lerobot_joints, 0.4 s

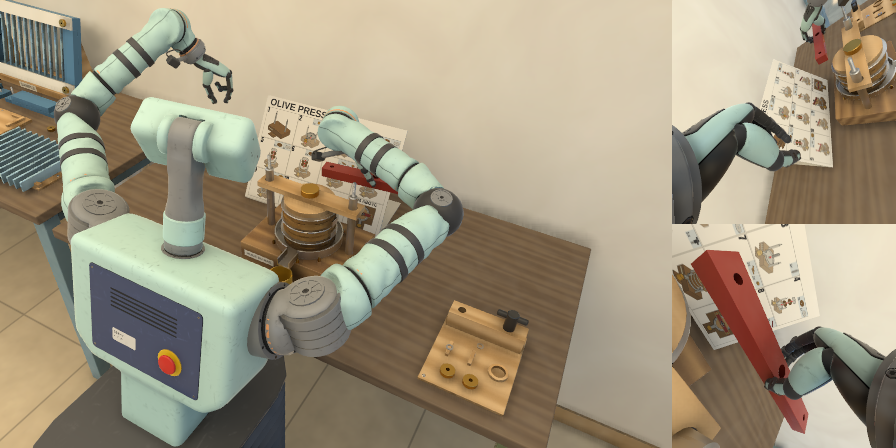R joints 108 48 -67 96 100 -125 93, 606 -120 1019, 6 -44 -90, 99 13 0, 26, tips 13 19 104, 19 58 105, 5 57 105. L joints 100 79 -49 77 144 -104 12, 580 303 1118, -1 0 -100, -65 76 1, 6, tips 13 -26 104, 13 -53 105, 6 -36 62. Torso joints 154. Base. Camera -395 -504 1720, 71 34 -62, 46 -88 5
{"right_j1.pos": 107.5, "right_j2.pos": 47.9, "right_j3.pos": -67.0, "right_j4.pos": 96.4, "right_j5.pos": 100.5, "right_j6.pos": -124.8, "right_j7.pos": 93.3, "right_grip.pos": 32, "right_thumb_x.pos": 13.4, "right_thumb_y.pos": 19.2, "right_thumb_z.pos": 104.3, "right_index_x.pos": 19.1, "right_index_y.pos": 57.6, "right_index_z.pos": 105.0, "right_middle_x.pos": 5.3, "right_middle_y.pos": 57.3, "right_middle_z.pos": 104.9, "left_j1.pos": 99.7, "left_j2.pos": 78.9, "left_j3.pos": -49.0, "left_j4.pos": 77.4, "left_j5.pos": 143.8, "left_j6.pos": -104.1, "left_j7.pos": 12.2, "left_grip.pos": 8, "left_thumb_x.pos": 13.2, "left_thumb_y.pos": -25.7, "left_thumb_z.pos": 104.3, "left_index_x.pos": 12.7, "left_index_y.pos": -53.0, "left_index_z.pos": 105.3, "left_middle_x.pos": 5.7, "left_middle_y.pos": -36.4, "left_middle_z.pos": 62.4, "t1.pos": 154.1, "forward.pos": 0.0, "left.pos": 0.0, "turn_left.pos": 0.0}

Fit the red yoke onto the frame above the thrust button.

{"right_j1.pos": 123.8, "right_j2.pos": 40.4, "right_j3.pos": -75.1, "right_j4.pos": 93.9, "right_j5.pos": 119.9, "right_j6.pos": -133.4, "right_j7.pos": 110.9, "right_grip.pos": 13, "right_thumb_x.pos": 14.4, "right_thumb_y.pos": 55.2, "right_thumb_z.pos": 88.3, "right_index_x.pos": 17.4, "right_index_y.pos": 39.2, "right_index_z.pos": 98.8, "right_middle_x.pos": 4.9, "right_middle_y.pos": 39.1, "right_middle_z.pos": 96.8, "left_j1.pos": 99.6, "left_j2.pos": 78.9, "left_j3.pos": -48.9, "left_j4.pos": 77.5, "left_j5.pos": 143.7, "left_j6.pos": -103.9, "left_j7.pos": 12.1, "left_grip.pos": 8, "left_thumb_x.pos": 13.2, "left_thumb_y.pos": -25.6, "left_thumb_z.pos": 104.3, "left_index_x.pos": 12.6, "left_index_y.pos": -53.0, "left_index_z.pos": 105.2, "left_middle_x.pos": 5.6, "left_middle_y.pos": -36.3, "left_middle_z.pos": 62.4, "t1.pos": 154.5, "forward.pos": -0.1, "left.pos": 0.1, "turn_left.pos": 0.0}
